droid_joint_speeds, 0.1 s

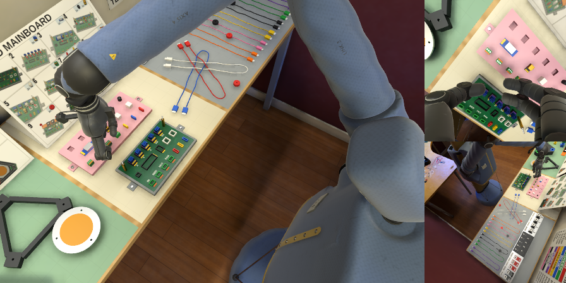R joints 139 1 -128 95 -51 46 -128, 725 118 832, -1 -3 -100, 66 -75 1, 31, tips 0 -30 161, 15 24 160, -15 23 160. Torso joints 320. Base. Camera 233 352 1618, 27 -44 -85, -83 -56 3

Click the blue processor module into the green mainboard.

[-0.32, -0.11, 0.10, -0.56, -0.44, 0.06, 1.26, 0.80, 0.000, 0.000, 0.000, 0.000, 0.000, 0.000, 0.000, 0.000, 0.000, 0.001, 0.000, 0.000, 0.00]
